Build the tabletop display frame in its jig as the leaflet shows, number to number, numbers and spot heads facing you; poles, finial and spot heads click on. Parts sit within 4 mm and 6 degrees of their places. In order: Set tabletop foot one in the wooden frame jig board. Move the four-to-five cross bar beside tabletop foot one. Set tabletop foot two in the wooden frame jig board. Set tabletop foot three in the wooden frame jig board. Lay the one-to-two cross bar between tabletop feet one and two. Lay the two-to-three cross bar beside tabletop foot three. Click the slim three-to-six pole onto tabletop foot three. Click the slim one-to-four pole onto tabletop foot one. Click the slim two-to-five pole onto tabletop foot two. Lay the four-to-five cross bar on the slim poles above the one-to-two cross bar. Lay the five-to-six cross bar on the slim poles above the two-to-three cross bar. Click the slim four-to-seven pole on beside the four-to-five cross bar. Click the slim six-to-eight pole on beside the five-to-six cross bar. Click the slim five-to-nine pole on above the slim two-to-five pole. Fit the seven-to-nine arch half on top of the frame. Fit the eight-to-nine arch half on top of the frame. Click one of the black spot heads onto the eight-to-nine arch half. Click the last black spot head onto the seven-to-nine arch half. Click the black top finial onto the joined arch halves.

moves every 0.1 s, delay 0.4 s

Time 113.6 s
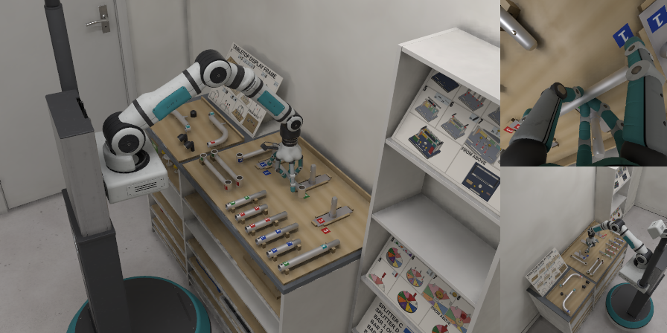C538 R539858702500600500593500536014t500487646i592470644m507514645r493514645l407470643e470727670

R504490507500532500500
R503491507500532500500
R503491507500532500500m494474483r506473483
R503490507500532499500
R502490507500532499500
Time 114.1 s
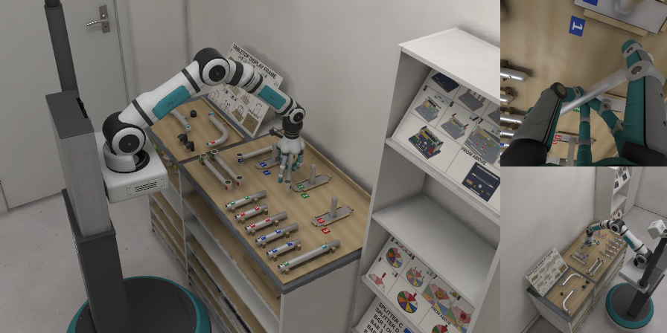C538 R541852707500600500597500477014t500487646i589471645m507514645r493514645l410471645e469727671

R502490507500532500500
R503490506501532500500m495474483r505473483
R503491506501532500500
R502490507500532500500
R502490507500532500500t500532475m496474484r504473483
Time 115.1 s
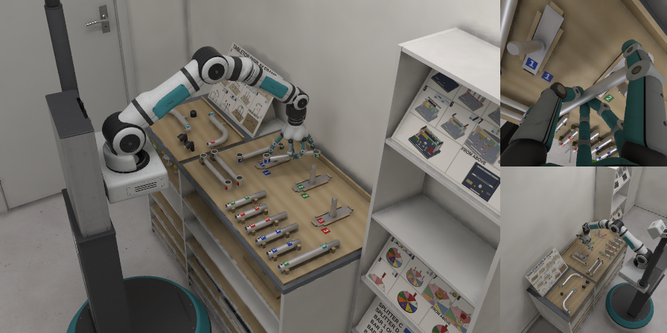C538 R544844715500600500519500402014t500486646i589471645m507514645r493514645l411471645e468727673

R501493506501531500500
R501495505500527500500m498473484r502473484
R500499504500522500500
R500505502500514500500
R500509500500507500500m499474485r501473484
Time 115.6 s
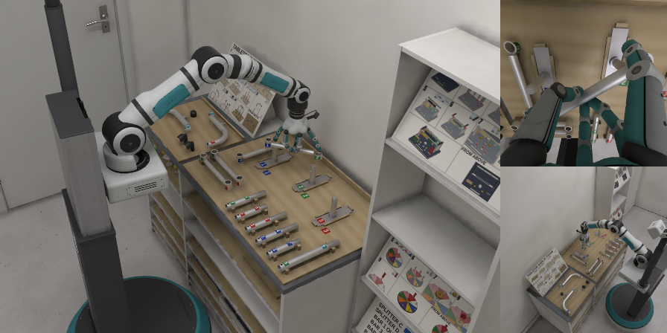C538 R545839719500600500460500408014t500486646i589471645m508513645r493513645l411471645e467727675

R500507499500503500500
hold
hold
Rt500533474m500473485r500473485
R499499499
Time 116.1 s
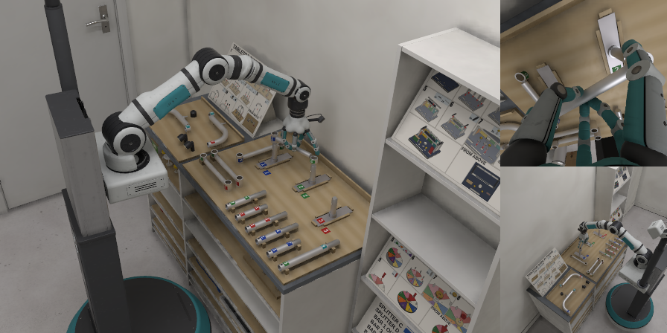C538 R545841722500600500431500427014t500486646i589471645m508513645r492513645l411471645e468730676

R500501500502500499500
R500503500503500499500m501473485r499472485
R500504499503500500500
R500504499
R500504499
R500504499
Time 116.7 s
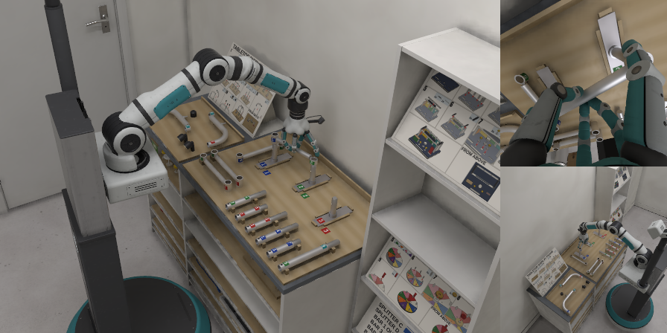C538 R546842722500600501430501428014t500486646i589471645m508513645r492513645l411471645e468730676

R499503498m502473486r498472485
R499502498
hold
R500499499
Rt500533473m503473486r497472485
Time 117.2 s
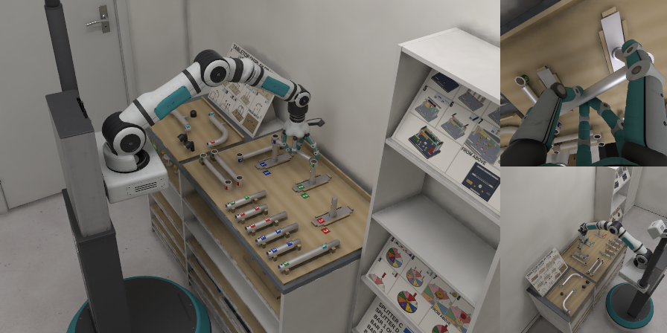C538 R546845722500600503430503428014t500486646i589471645m508513645r492513645l411471645e469731676

hold
hold
R499502499
R499507499m504473486r496472485
R500511499
R500512499
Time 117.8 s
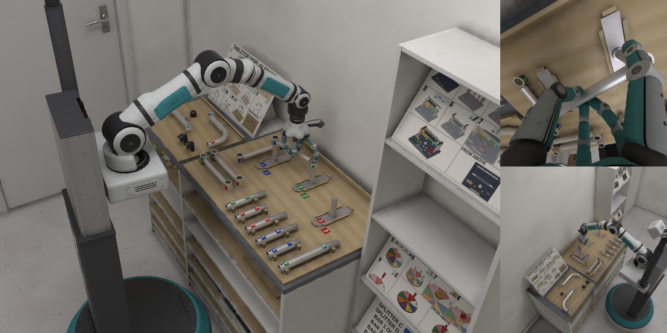C538 R546846722500600503430503428014t500486646i589471645m508513645r492513645l411471645e469732676

R499514499
R499516499m505473486r495472486
R500517499
R500516499
R500514499
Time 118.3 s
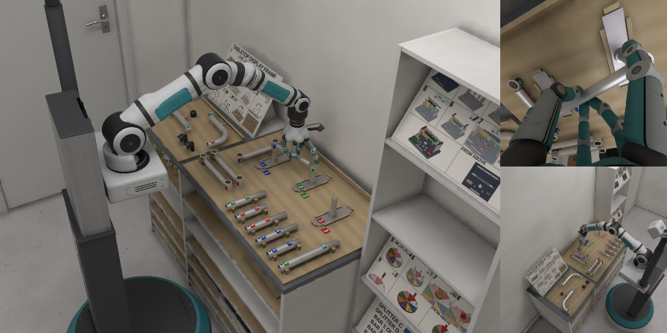C538 R546851722500600503430503428014t500486646i589471645m508513645r492513645l411471645e470734676

R499511499
R499508500
R500506500
R500503499
R500500499
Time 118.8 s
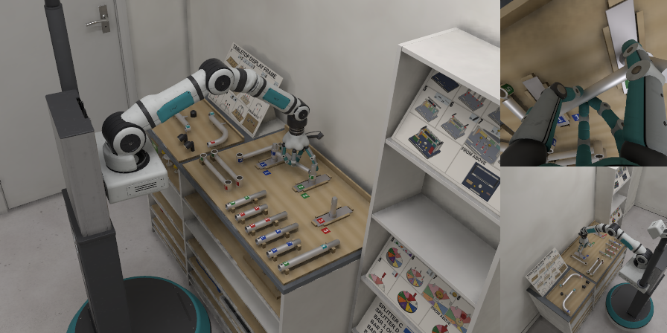C538 R546860722500600503430503428014t500486646i589471645m509513645r492513645l411471645e472740678

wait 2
Rt500524484m499483492r501483491
R500499499t500506497m501496499r499495499
Rt500499500m501500500r499500500
Rm501500500r499500500
R499497499t500499500m502500500r499500500
R499494499r498500499
R499486499t500497499m503502499r496502499
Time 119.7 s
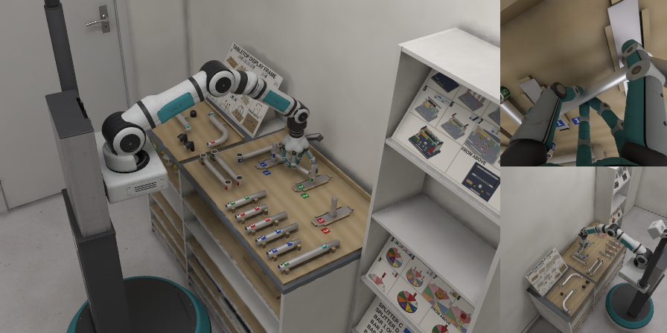C538 R546862722500600503430503428016t500484647i589471645m508514646r492514646l411471645e472742678

R497479498500499500500t500492499i510497495m506506500r493506500l490497495
R488475499500493499500t500489500i513496492m508510501r493509501l485495491
R478476501500485499500t500488500i513496492m509511501r492511501l482494488
R471482504499477500500t500489500i513496491m507509501r494509501l486496489
R467492504499471500500t500493500i509497493r496505501
R468497504499468500500i508497494m501502500l494499495
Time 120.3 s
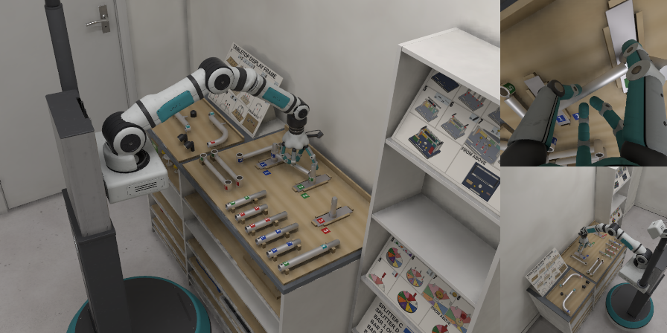C538 R545856722501600503432503427027t500478646i594470643m513518645r487518645l406469643e470735677

R469499503499468500500i506498495r499501500
R471499501500469499500
R472499499500469499500
R473499498500469500500
R474500498499469500500
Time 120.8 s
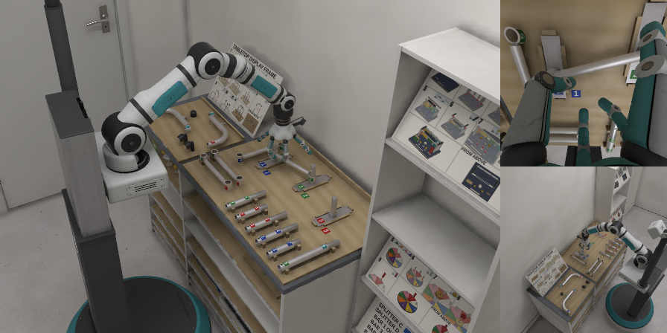C538 R531850724501600503468503405052t500466647i609465633m520528647r480527647l390464631e463724678

R475500497499469500500
R475499496500468500500
R475499495500468500500
R475499495500469500500
R475499495499469500500
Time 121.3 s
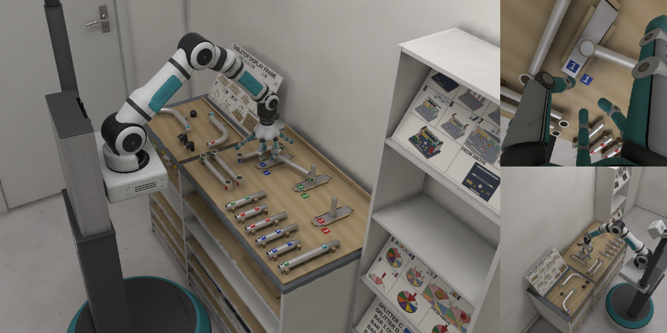C538 R516850724501600502526502404052t500466647i612464630m520528646r480528646l388464629e456717679

R476499494499469500500
R475499494500469500500
R475499494500469500500
R474499494500469500500
R473500493499469500500
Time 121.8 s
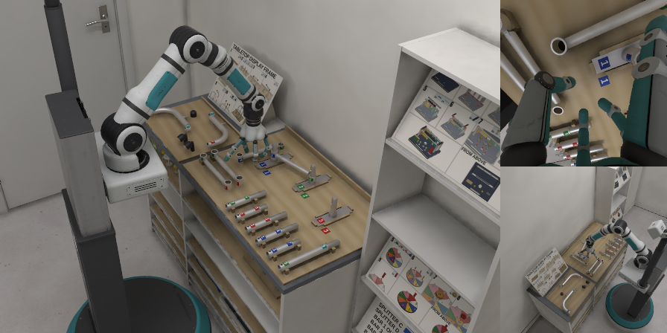C538 R501850722500600501580500439052t500466647i612464630m520528646r480528646l388464629e449710678

R473500493500469500500
R471500493500468500500
R469500493500468500500
R467501492499470500500
R469504492499474500500
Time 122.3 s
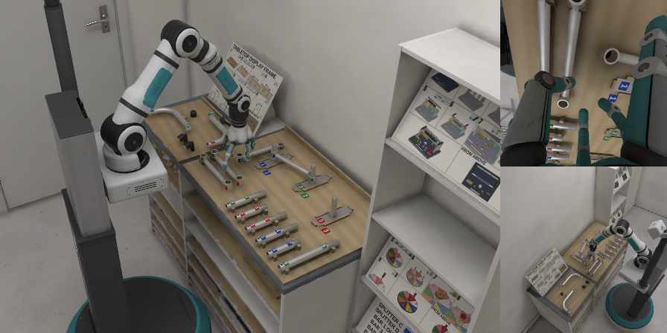C538 R488851719501600501600500494052t500466647i612464630m520528646r480528646l388464629e443705677

R472507493500479500500
R482510495500487501500
R492511497
R498508499
hold
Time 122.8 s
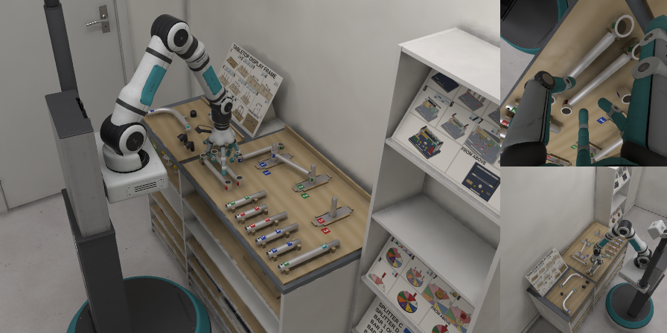C538 R471852715501600500589499546052t500466647i612464630m520528646r480528646l388464629e436701677

hold
R499499498
hold
hold
R500509499t500504500m499498500r502498500
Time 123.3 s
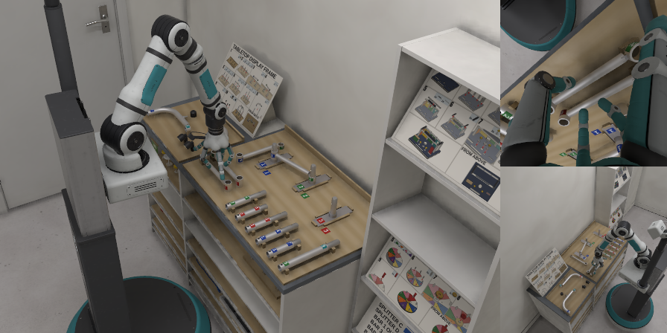C538 R468856714500600500585500553052t500466647i612464630m520528646r480528646l388464629e437703679

R500518499t500505500m498497500r503496500
R500521499t500505500m498497500
R500518499t500505500m498497500r503496500
R499514498t500505500m498497500r503496500
R499509498t500505500m498497500r503496500
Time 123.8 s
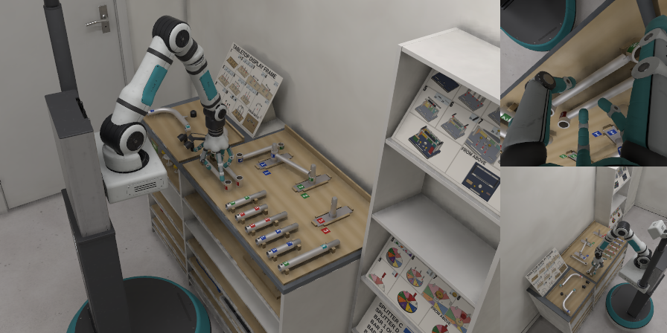C538 R468859714500600500585500553050t500468647i612464630m519527646r480527646l388464629e438704680

Rt500505500m498497500r503496500
R500500499t500505500m498497500r503496500
Rt500505500m497497500r503496500
Rt500505500m497496500r503496500
Rt500505500r503496500
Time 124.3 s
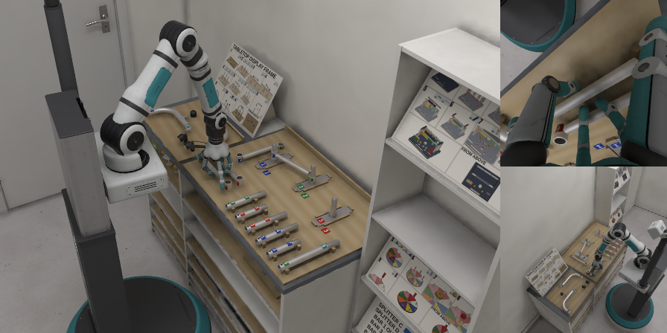C538 R468867714500600500585500553035t500476647i612464630m516522646r485521647l388464629e443710685

Rt500505500m498496500r503496500
Rt500500499m498496500r503496500
Rm497496500r500499499
Rt500499499m497496500r500500499
R499500499m497496500
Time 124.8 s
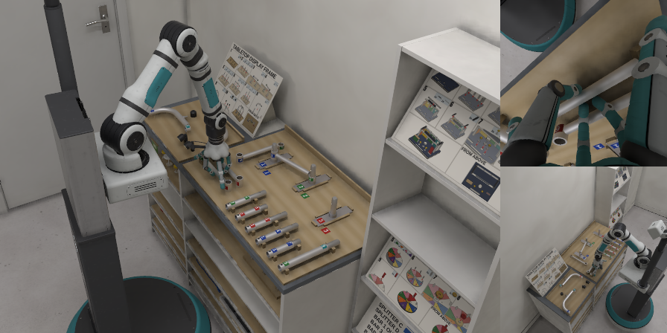C538 R468867714500600500585500553023t500483647i612464630m513518646r489516647l388464629e443710685

Rm497496500
Rt500511494i499500500m494491494r506491495l502500502
Rt500523485i497501503m488483486r513482487l506502505
Rt500531476i494502505m484477478r517476480
R500498499i494502505m487478481r513479483l506502505
R500493499i494502505m489479483l506502505
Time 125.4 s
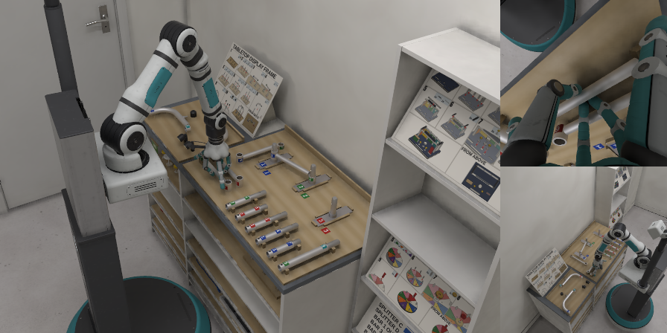C538 R468867714500600500585500553019t500481646i612464630m509514647r489515646l388464629e443710685

R501487498t500529478i494502505l506502505
R508480494i494502504l506502504
R518475488i497501502m490478484r511479484l506502504
R533476479500502500500i498501501l506502504
R545479472500503500500i497501502l507502504
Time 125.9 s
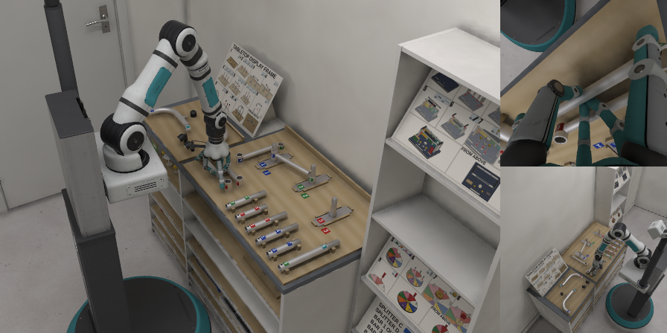C538 R468866714500600500585500553012t500484645i604466637m506512644r494512644l395466636e442709684

R552482468500504500500
R553484468500504500500i496501502m491477484r510478484
R553484469500504499500l503501502
R554485471499504499500l504501502
R556486475499505500500i497501501m492477484l503501501
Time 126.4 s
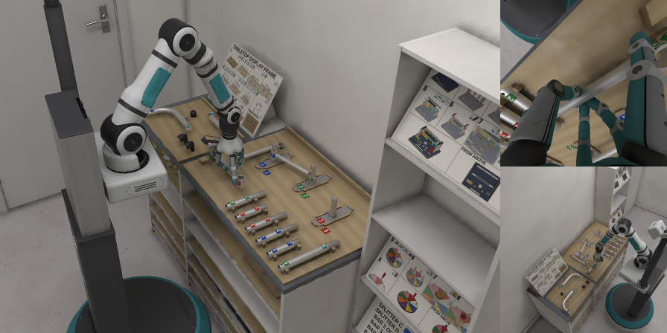C538 R487854703500600501587500549012t500484645i598468641m506511644r494512644l406469643e446703671

R558487478500505500500i496501502l501500500
R560487482500505499500r509478484l501500500
R560487485500504499500i496501502
R560488487500504499500
R559488488499504499500
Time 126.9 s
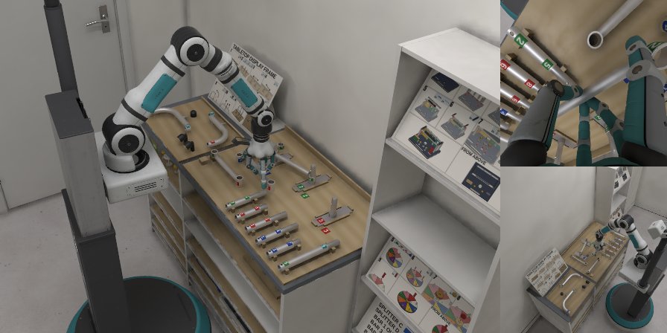C538 R514847690499600501590500543012t500484645i593470643m506511645r494511644l410471645e454705663

R556489489499504499500m493476484r508477484
R552490490500504499500
R547491490
R543493491500502499500
R534498493t500530477m494476484
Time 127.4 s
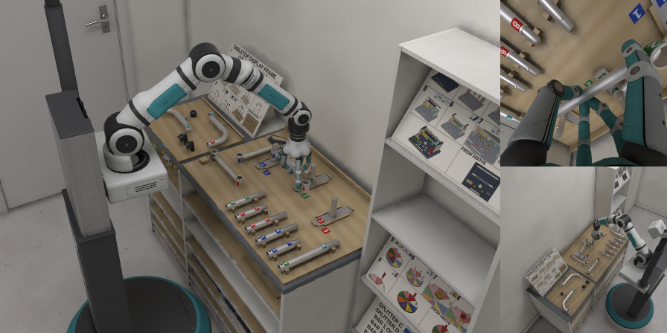C538 R550840683500600500594500535012t500484645i589471645m507511645r494511644l411471645e469720658

R525502495500501499500
R514507497
R506510498r507477484
R501507499
hold
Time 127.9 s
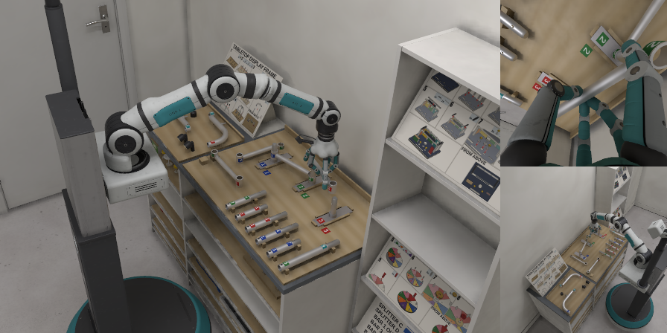C538 R571838680500600500595500532012t500484645i589471645m507511645r494511644l411471645e479737656

hold
Rt500530476m495476484r506477484
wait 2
R498500499501501500500t500530477m496476485r505477485
R498502499501503501500
R498504498500504501500
R499505498
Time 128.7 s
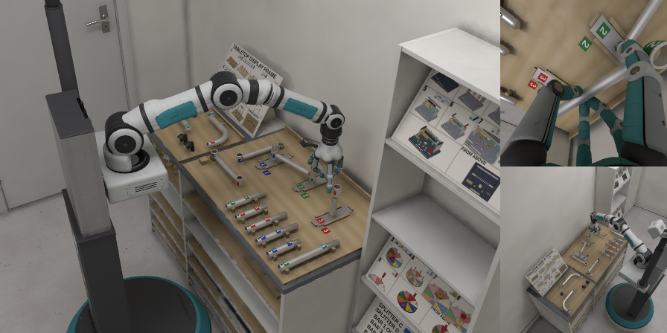C538 R573842679500600500595500532012t500484645i589471645m507511645r494511644l411471645e481740656

R499504499
R499504499
R499504499
R499503499t500530476m497476485r504476485
R499501500
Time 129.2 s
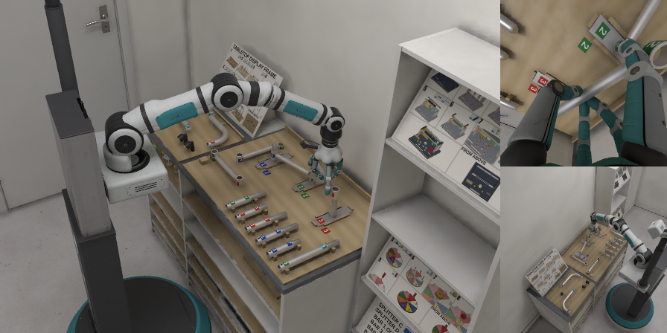C538 R573844679499600501596500528012t500484645i589471645m507511645r493511644l411471645e481742656

R499500500
hold
Rt500530477m498476486r503476486
hold
hold
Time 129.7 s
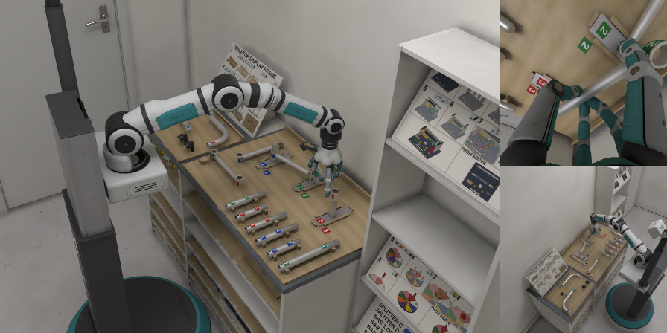C538 R573846679500600500596500528012t500484645i589471645m507511645r493511644l411471645e482743656

hold
hold
R498499500
hold
Rt500531476m499476486r502476486
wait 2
R499503500
R499508500
R499512499
R499513499t500530476m500476486r501476486
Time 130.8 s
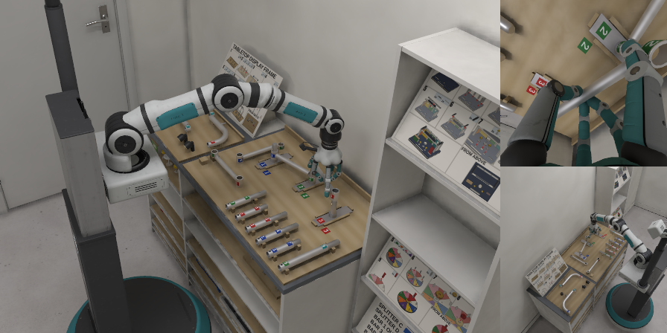C538 R572846679500600500596500528012t500484645i589471645m507511645r493511644l411471645e481743656

R499514499
R498516500
R498517500
R498516500
R498514500t500531476m501476487r500476486
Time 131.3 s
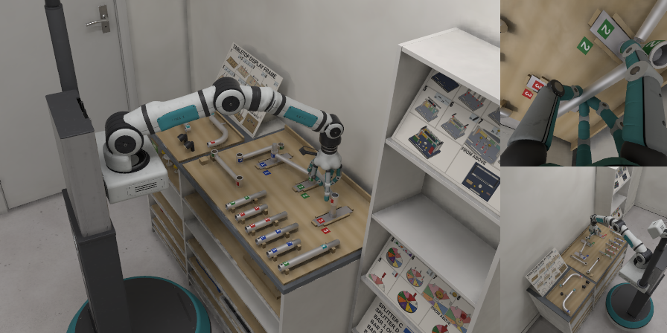C538 R572853679499600500596500528012t500484645i589471645m507511645r493511644l411471645e483747657

R499511500
R499508500
R498505500
R498502500
hold
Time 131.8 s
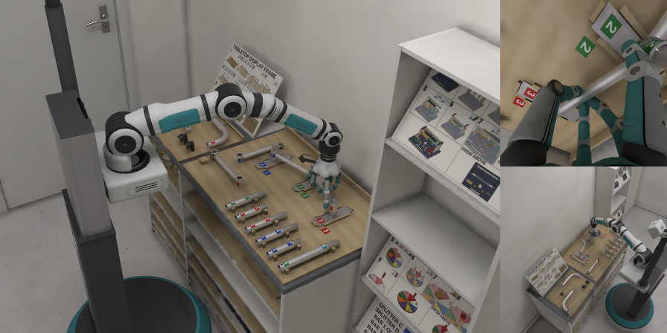C538 R572860679500600500596500528012t500484645i589471645m507511645r493511644l411471645e484751657

Rm502476487r499476486
hold
Rt500524483m499482490r502482489
Rt500509495m500494497r501494497
R499499500t500499500m501500500r500500501
Rm501500500r499500500
Rm501500500r499500500
R498497500t500500499m501500499r499500499
R498495499t500498500m502502500r498502500
R496492497t500492500i508498496m507508500r494507500l492498496
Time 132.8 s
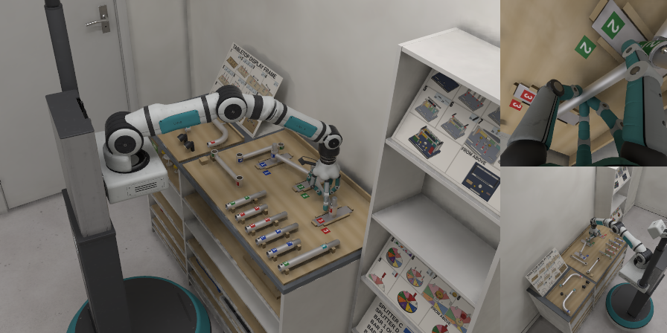C538 R572862679500600501596500528014t500482645i589471645m507512645r493512644l411471645e484753657

R491489494t500488501i513496492m510512501r489512501l487496492
R485484491500498500500t500487501i513496492m510513501r490512501l487496492
R480480487500494500500t500487501i513496491m509511502r491512502l487496491
R473480484498484501500i511497492m506508501r494508501l490497493
R468483482497474501500t500496500i509497493l492497494
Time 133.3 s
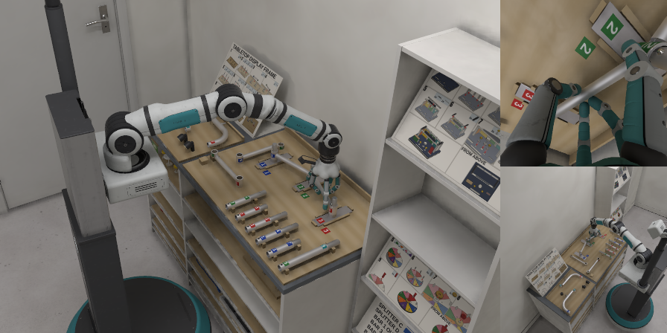C538 R571860679500600501596500528025t500477645i592470644m511516645r489516645l408470643e483749657

R467488482497470502500t500499500i507498494l494498495
R468492483497469503500l496499496
R470495485497469503500
R472497485496469503500
R473498485496469504500
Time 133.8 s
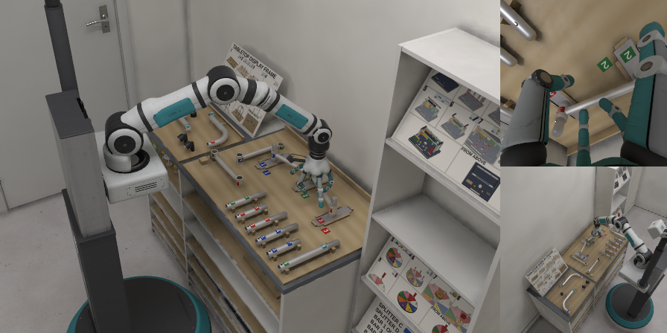C538 R560852672499600498587501549058t500462646i609465633m522530647r479530646l392465633e478732654

R473499486497469504500
R473499486497469504500
R472499486497469505500
R472499485498469506500
R471499484498470506500
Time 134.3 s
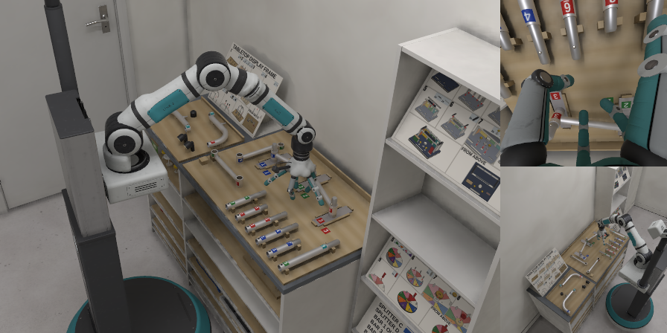C538 R544850663497600491546509588059t500462647i613464629m522530647r478530646l388464629e471720652

R469499483497470506500
R468500483497470506500
R472505485498474506500
R478510487499480505500
R488514491499489503500
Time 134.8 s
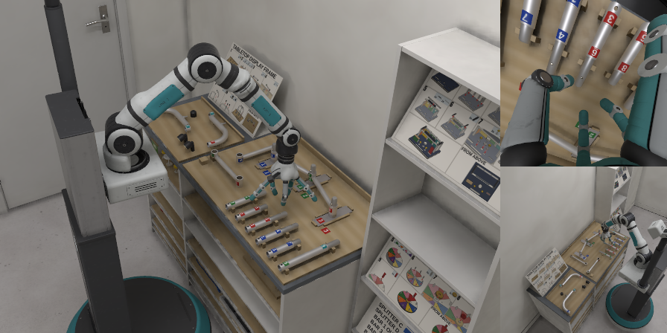C538 R528850654496599484483515597059t500462647i613464629m522530647r478530646l388464629e464711650

R495514494499496501500
R499509497
R499502499
hold
hold
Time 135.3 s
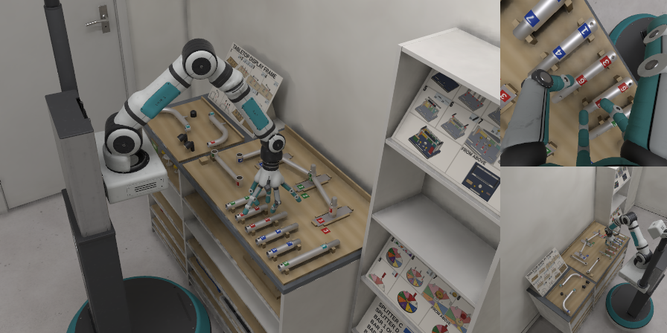C538 R517855647494598479448515584059t500462647i613464629m522531647r478530646l388464629e464710649

R500509497t500502500m499499500r501499500
R500519494500500499500t500505500m497496500r503496500
R500522494
R499519495t500505500m497496500
R498514496t500505500m497496500r503496500
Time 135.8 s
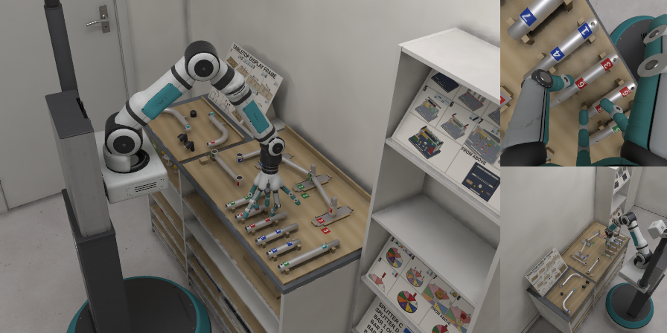C538 R517856647495598479448515584059t500462647i613464629m522531647r478530646l388464629e464711649

R499508497t500505500m497496500
R499503498t500505500m497496500r502496500
R499501499t500505500m497496500r502497500
Rt500505500m497496500r503497500
Rt500505500m497496500r503497500
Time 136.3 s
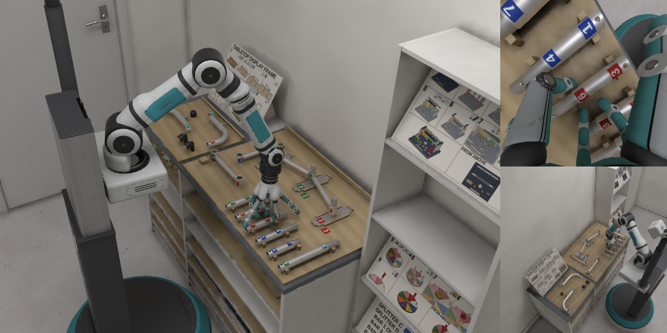C538 R517866644495598479448516584048t500469646i613464629m519526647r481526646l388464629e469717649

Rt500505500m497496500r503497500
Rt500500499m497496500r502496500
Rt500499500m497496500r502496500
Rm497496500r502496501
Rm497496500r503496500
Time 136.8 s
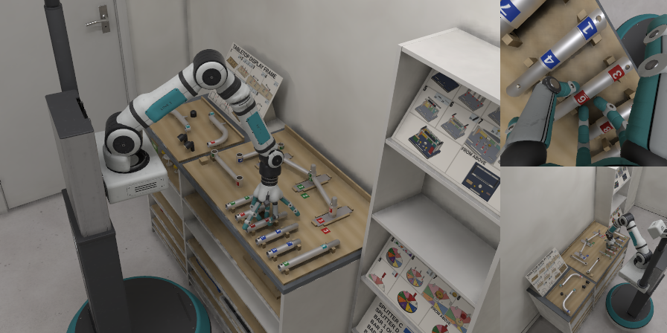C538 R517867644495598479448516584034t500476647i613464629m515520647r485521646l388464629e470718648

Rm497495500r503496500
Rm497495500r504495500
Rm499499500
Rm500500499r504495499
Rt500509496i499500501m495493496r504495496
